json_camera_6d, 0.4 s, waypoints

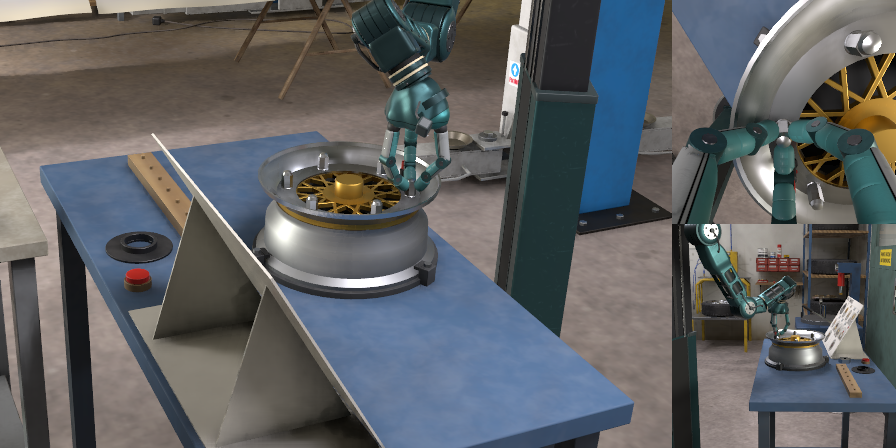R 114 -67 1701, -5 90 43, -88 -24 41, 12, tips 0 -14 152, 12 7 151, -13 7 152. Base. Camera 813, 4 -90 -44
{"arm": {"position": [0.114, -0.067, 1.701], "rotation": [-0.469, 0.362, -0.806, -0.882, -0.239, 0.406], "gripper": 0.012, "thumb": [0.000, -0.014, 0.152], "index": [0.012, 0.007, 0.151], "middle": [-0.013, 0.007, 0.152]}, "base": [0.000, 0.000, 0.000]}

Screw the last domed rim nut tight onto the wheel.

{"arm": {"position": [0.116, -0.064, 1.703], "rotation": [-0.991, 0.015, -0.130, -0.123, -0.440, 0.889], "gripper": 0.000, "thumb": [0.000, -0.008, 0.149], "index": [0.001, 0.001, 0.147], "middle": [-0.003, 0.002, 0.147]}, "base": [0.000, 0.000, 0.000]}
